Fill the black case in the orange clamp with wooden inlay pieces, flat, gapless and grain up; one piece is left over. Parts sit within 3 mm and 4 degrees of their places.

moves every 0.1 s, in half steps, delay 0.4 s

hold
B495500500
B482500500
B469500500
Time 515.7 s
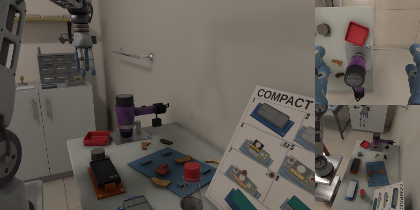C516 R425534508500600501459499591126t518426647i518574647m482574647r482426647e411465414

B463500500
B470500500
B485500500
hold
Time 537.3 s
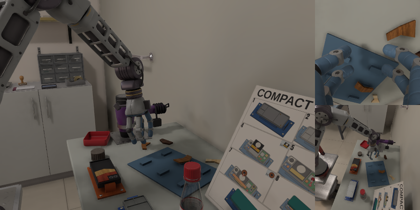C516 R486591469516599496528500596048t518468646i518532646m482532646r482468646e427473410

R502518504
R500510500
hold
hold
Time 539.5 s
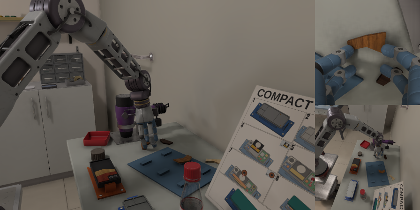C516 R491603484517598499508500600041t518472646i518529646m482528646r482473646e435486424

Rm500496499
hold
hold
R500486500
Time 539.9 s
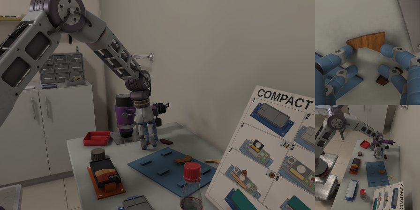C516 R491603484517598499508500600041t518471647i518528646m482524646r482477646e435486424

R498470496500502500500
R489448475500514500500
R477438449500526500500
R461450421500542500500
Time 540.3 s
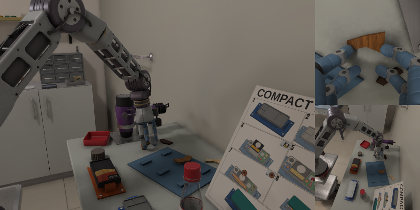C516 R491603484517598499508500600041t518471647i518528647m482521645r482481645e435486424

R450476401499554502500
R446492390499560502500
R444498389499560502500
R443498391500560500500
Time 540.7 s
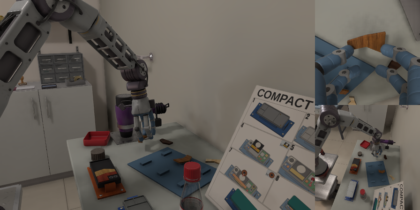C516 R487592477517598497522499598041t518472647i518528647m482521645r482481645e431479418

R443498391500560500500
R443500393499558502500
R447502399499554502500
R454504413499540502500
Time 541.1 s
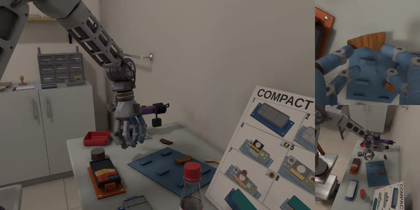C516 R476590452513599490562499579041t518472647i518528647m482521645r482481645e423469404

R463508432499524502500
R477512457
R489514477500502500500
R496510492
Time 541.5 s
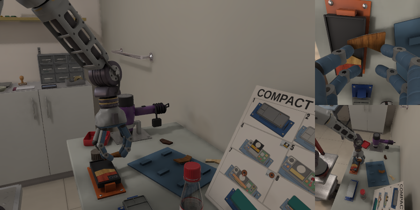C516 R464591430508599487588499547041t518472647i518528647m482520645r482481645e415462391

hold
hold
hold
hold
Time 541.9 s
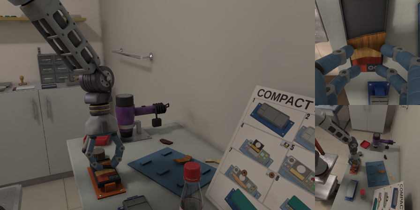C516 R459593421507599486591499540041t518472647i518528647m482520645r482481645e412460386

R500504500
R500506500502500501500
R502508501
R500508500
R500506500
R500506500
